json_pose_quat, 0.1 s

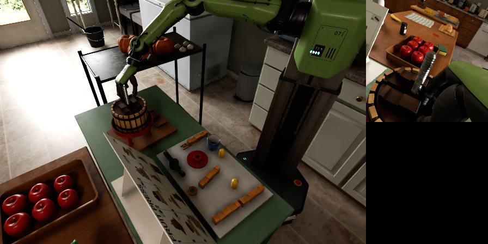R 458 -635 202, 11 20 -97, 95 -32 5, 16, tips 15 30 124, 24 61 126, 6 61 126, -10 43 56. Base. Camera 973 -13 771, -61 -41 -68, -55 84 -2
{"arm": {"position": [0.458, -0.635, 0.202], "rotation": [0.049, -0.804, -0.583, -0.106], "gripper": 0.016, "thumb": [0.015, 0.030, 0.124], "index": [0.024, 0.061, 0.126], "middle": [0.006, 0.061, 0.126], "ring": [-0.010, 0.043, 0.056]}, "base": [0.000, 0.000, 0.000]}

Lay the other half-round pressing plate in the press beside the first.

{"arm": {"gripper": 0.002, "thumb": [0.017, 0.047, 0.119], "index": [0.022, 0.051, 0.123], "middle": [0.006, 0.052, 0.122]}}
